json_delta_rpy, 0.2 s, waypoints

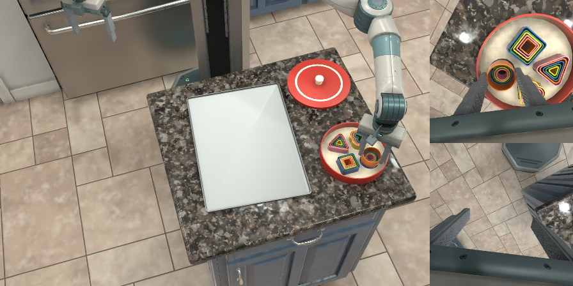R 469 -229 236, 0 0 -100, 0 100 0, 128. L 550 749 50, 0 0 -100, -16 -99 0, 57. Base. Camera 1483 633 1481, -49 -22 -84, -33 94 -6

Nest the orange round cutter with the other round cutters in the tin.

{"right": {"position": {"x": -0.1, "y": -0.9, "z": -0.3}, "rotation": {"roll": 0.1, "pitch": 0.0, "yaw": 0.0}}, "left": {"position": {"x": -1.4, "y": -0.5, "z": -11.0}, "rotation": {"roll": 0.1, "pitch": 0.0, "yaw": 0.6}, "grip": 0.41}}
